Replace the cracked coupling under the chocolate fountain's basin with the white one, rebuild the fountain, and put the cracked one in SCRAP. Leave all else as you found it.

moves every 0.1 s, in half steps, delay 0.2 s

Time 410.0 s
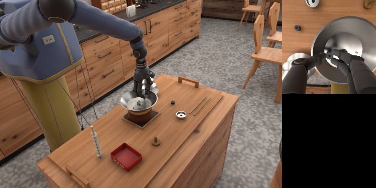C533 R489679520500600500433500426014t500480676i515517678m485516678e422534456

hold
R498498501
R497500499
R497502499
R498504501
R499506503
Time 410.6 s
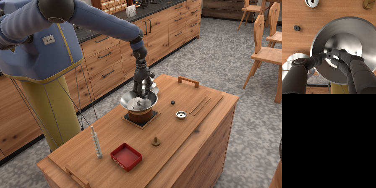C533 R489679519500600500433500426014t500480676i515517678m485516678e421534456

R499506503
R499508503
R499508503
R499508503
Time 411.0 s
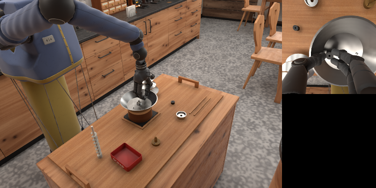C533 R489681519501600500433500426014t500480676i515517678m485516678e422535456

R499508503
R499498503
hold
hold
